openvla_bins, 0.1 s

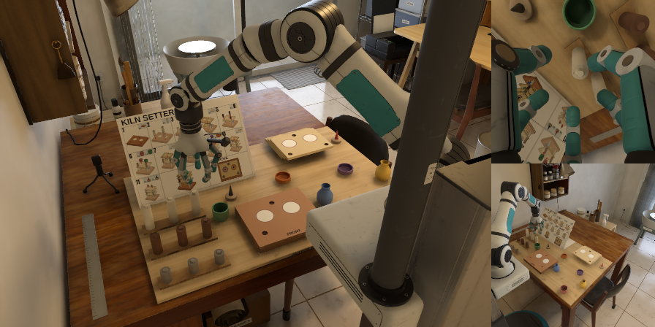R -145 27 1170, 5 82 57, -92 25 -29, 66, tips 0 -48 147, 36 -12 147, 22 30 147, -22 30 147, -36 -12 147. Base. Camera 860, -4 -82 -57

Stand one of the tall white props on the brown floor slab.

126 129 127 128 128 128 86 128 131 127 125 129 127 126 126 127 130 126 127 131 129 127 128 128 128
